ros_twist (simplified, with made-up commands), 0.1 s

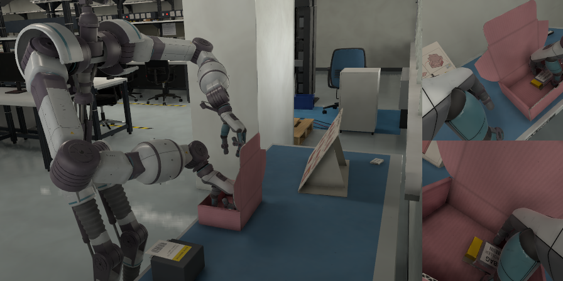R 605 -19 23, 0 -1 -100, 100 2 0, 46, tips 21 14 153, 21 106 155, 9 55 93. L 518 242 164, -5 -20 -98, -97 23 0, 24, tips 22 -27 153, 22 -88 155, 9 -54 93. Base. Camera 1150 -1190 714, -43 85 -30, 90 44 -6

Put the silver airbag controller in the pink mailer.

right_twist: {linear: {x: -0.001, y: 0.000, z: 0.006}, angular: {x: 0.00, y: 0.00, z: 0.00}}
right_gripper: {position: 0.030}
right_thumb: {thumb_x: -0.001, thumb_y: 0.053, thumb_z: -0.010}
right_index: {index_x: 0.010, index_y: -0.056, index_z: -0.007}
right_middle: {middle_x: 0.000, middle_y: -0.008, middle_z: -0.014}
left_twist: {linear: {x: 0.000, y: 0.000, z: 0.000}, angular: {x: 0.00, y: 0.00, z: 0.00}}
left_gripper: {position: 0.023}
left_thumb: {thumb_x: 0.000, thumb_y: 0.000, thumb_z: 0.000}
left_index: {index_x: 0.000, index_y: 0.000, index_z: 0.000}
left_middle: {middle_x: 0.000, middle_y: 0.000, middle_z: 0.000}
cmd_vel: {linear: {x: 0.000, y: 0.000}, angular: {z: 0.00}}
